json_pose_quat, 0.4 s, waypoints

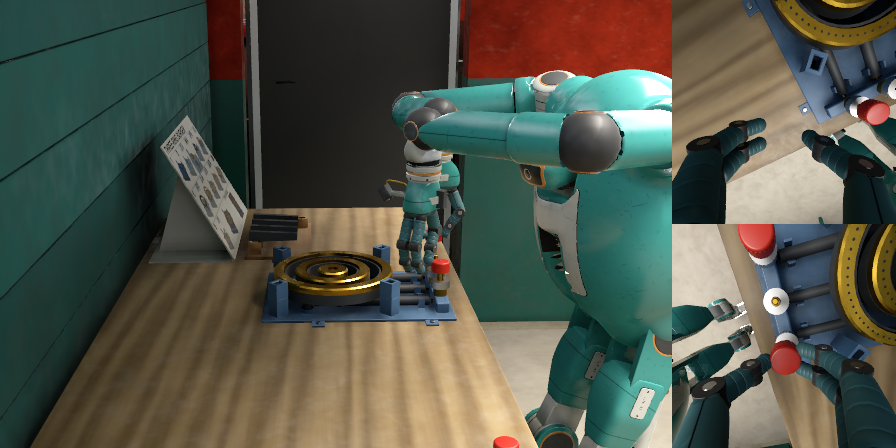R 362 -54 119, 0 0 -100, 93 -36 0, 23, tips 0 -20 145, 12 21 146, -12 19 146. L 461 179 137, 0 0 -100, -67 -74 0, 38, tips 0 28 145, 12 -27 147, -12 -27 146. Base. Camera 893 1576 628, -19 -94 -28, -98 20 0
{"right": {"position": [0.362, -0.054, 0.119], "rotation": [0.001, 0.824, 0.567, 0.002], "gripper": 0.023, "thumb": [0.000, -0.020, 0.145], "index": [0.012, 0.021, 0.146], "middle": [-0.012, 0.019, 0.146]}, "left": {"position": [0.461, 0.179, 0.137], "rotation": [0.002, 0.932, -0.362, 0.000], "gripper": 0.038, "thumb": [0.000, 0.028, 0.145], "index": [0.012, -0.027, 0.147], "middle": [-0.012, -0.027, 0.146]}, "base": [0.000, 0.000, 0.000]}

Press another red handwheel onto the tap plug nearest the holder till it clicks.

{"right": {"position": [0.364, -0.056, 0.113], "rotation": [0.012, 0.821, 0.570, 0.005], "gripper": 0.009, "thumb": [0.000, 0.013, 0.128], "index": [0.012, -0.008, 0.133], "middle": [-0.012, -0.009, 0.133]}, "left": {"index": [0.012, -0.027, 0.146]}}
